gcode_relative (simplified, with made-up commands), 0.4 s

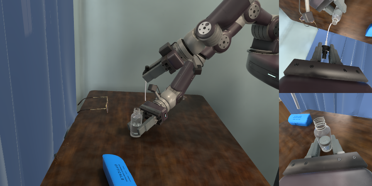R 612 111 30, 67 66 -34, 71 -71 0, 38. L 581 113 225, 72 -23 -65, 13 97 -20, 25. Camera 636 869 432, -4 -94 -34, -100 2 5

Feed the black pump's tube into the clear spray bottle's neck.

T1 G91 G1 X0.2 Y-0.3 Z-0.1 A0.0 B0.0 C0.0 S33.8
T2 G91 G1 X18.5 Y-14.7 Z-0.1 A8.9 B-2.6 C-9.1 S21.1
